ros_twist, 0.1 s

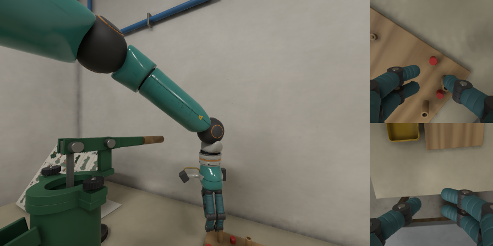R 402 -232 359, 0 2 -100, 100 -2 0, 24, tips 0 -21 146, 12 20 147, -12 20 147. L 539 127 100, -1 0 -100, 86 50 -1, 28, tips 0 23 145, 12 -22 146, -12 -22 147. Base. Head 25 0. Camera 190 38 355, 91 42 0, 42 -91 0

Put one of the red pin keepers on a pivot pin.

right_twist: {linear: {x: 0.000, y: 0.000, z: 0.000}, angular: {x: 0.00, y: 0.00, z: 0.00}}
right_gripper: {position: 0.024}
right_thumb: {thumb_x: 0.000, thumb_y: 0.000, thumb_z: 0.000}
right_index: {index_x: 0.000, index_y: 0.000, index_z: 0.000}
right_middle: {middle_x: 0.000, middle_y: 0.000, middle_z: 0.000}
left_twist: {linear: {x: 0.011, y: 0.004, z: -0.111}, angular: {x: -0.03, y: 0.05, z: 0.01}}
left_gripper: {position: 0.028}
left_thumb: {thumb_x: 0.000, thumb_y: 0.000, thumb_z: 0.000}
left_index: {index_x: 0.000, index_y: 0.000, index_z: 0.000}
left_middle: {middle_x: 0.000, middle_y: 0.000, middle_z: 0.000}
cmd_vel: {linear: {x: 0.000, y: 0.000}, angular: {z: 0.00}}
head: {pan: 0.00, tilt: 0.00}
